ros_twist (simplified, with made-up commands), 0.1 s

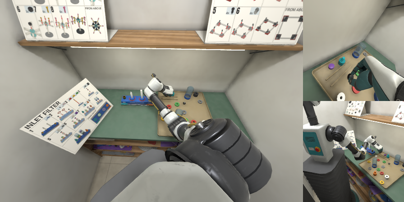R 434 -510 106, 14 -14 -98, -37 -92 8, 1, tips 15 36 124, 16 59 125, 6 45 63, -10 42 56, -22 41 51. Base. Head -38 50. Camera 52 -52 720, 50 -39 -77, -62 -79 0

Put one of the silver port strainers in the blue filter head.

twist: {linear: {x: 0.155, y: 0.182, z: 0.010}, angular: {x: 0.11, y: 0.17, z: 0.07}}
gripper: {position: 0.000}
thumb: {thumb_x: 0.000, thumb_y: 0.000, thumb_z: 0.000}
index: {index_x: 0.000, index_y: 0.000, index_z: 0.000}
middle: {middle_x: 0.000, middle_y: 0.000, middle_z: 0.000}
ring: {ring_x: 0.000, ring_y: 0.000, ring_z: 0.000}
little: {little_x: 0.000, little_y: 0.000, little_z: 0.000}
cmd_vel: {linear: {x: 0.000, y: 0.000}, angular: {z: 0.00}}
head: {pan: 0.00, tilt: 0.00}
